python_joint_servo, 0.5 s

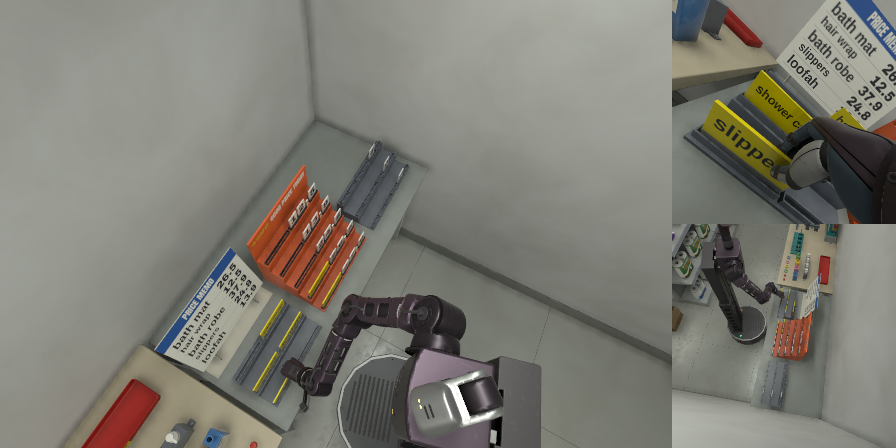R joints 36 13 -97 73 -8 -72 111, 435 -11 71, 13 -4 -99, 96 -26 14, 2, tips 13 31 104, 20 46 105, 5 47 105, -9 34 55, -18 33 50. Torso joints 874. Base. Camera 240 72 1483, 11 -43 -90, -97 -24 -1
arm.servo_j([0.627, 0.222, -1.686, 1.275, -0.148, -1.259, 1.945])
arm.gripper.move(0.002)
arm.move_thumb(0.013, 0.031, 0.104)
arm.move_index(0.020, 0.046, 0.105)
arm.move_middle(0.005, 0.047, 0.105)
arm.move_ring(-0.009, 0.034, 0.055)
arm.move_little(-0.018, 0.033, 0.050)
torso.move(0.874)
base.move(0.000, 0.000, 0.000)

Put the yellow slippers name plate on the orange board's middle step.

arm.servo_j([0.624, 0.305, -1.570, 1.534, -0.143, -1.410, 1.799])
arm.gripper.move(0.000)
arm.move_thumb(0.014, 0.044, 0.100)
arm.move_index(0.018, 0.041, 0.103)
arm.move_middle(0.004, 0.041, 0.103)
arm.move_ring(-0.009, 0.034, 0.052)
arm.move_little(-0.017, 0.033, 0.046)
